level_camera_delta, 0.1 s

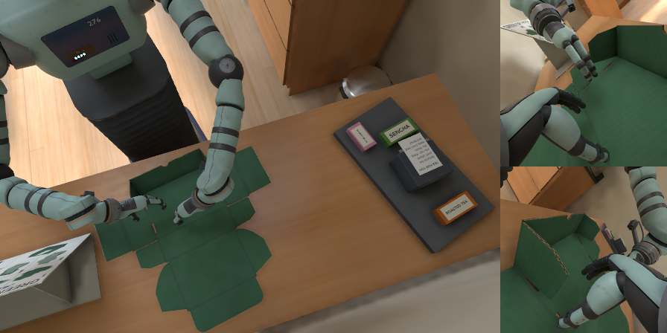R -325 924 200, 18 98 -12, 88 -10 47, 71, tips 13 -3 105, 17 81 106, 3 81 106. L -201 934 202, -1 100 3, 86 -1 50, 70, tips 13 2 104, 18 -80 106, 3 -81 105. Base. Camera 983, -3 94 34, 100 3 0

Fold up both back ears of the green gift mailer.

R504499490502510500498t500501500i500498500m500497500 L511498503501490501496t500495500i500502500m500503500 B500500500
